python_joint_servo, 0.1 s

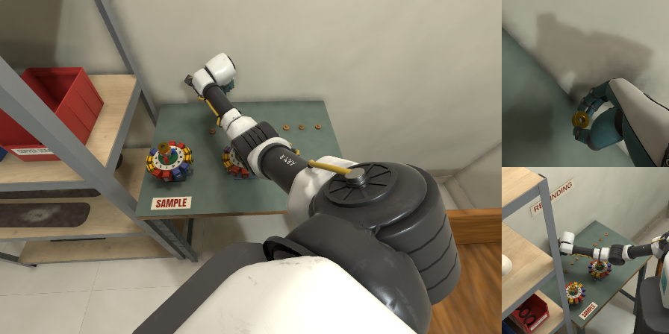R joints 46 19 45 -5 -59 22, 626 -485 860, -6 -8 -99, 85 -53 -1, 22, tips 15 27 124, 23 65 125, 5 63 125, -10 41 57, -22 41 51. Torso joints 367. Base. Head -45 55. Camera 56 -54 1456, 38 -40 -83, -71 -71 2
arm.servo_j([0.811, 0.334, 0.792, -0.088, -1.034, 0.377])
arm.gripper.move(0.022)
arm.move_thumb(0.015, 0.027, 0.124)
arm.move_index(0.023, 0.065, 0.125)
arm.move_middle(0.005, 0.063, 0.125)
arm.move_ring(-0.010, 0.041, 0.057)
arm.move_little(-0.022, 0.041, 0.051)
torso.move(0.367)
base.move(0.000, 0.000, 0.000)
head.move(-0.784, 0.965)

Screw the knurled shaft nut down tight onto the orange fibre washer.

arm.servo_j([0.783, 0.365, 0.846, 0.032, -1.032, 0.374])
arm.gripper.move(0.007)
arm.move_thumb(0.017, 0.045, 0.119)
arm.move_index(0.023, 0.057, 0.123)
arm.move_middle(0.005, 0.055, 0.121)
arm.move_ring(-0.010, 0.042, 0.057)
arm.move_little(-0.021, 0.041, 0.051)
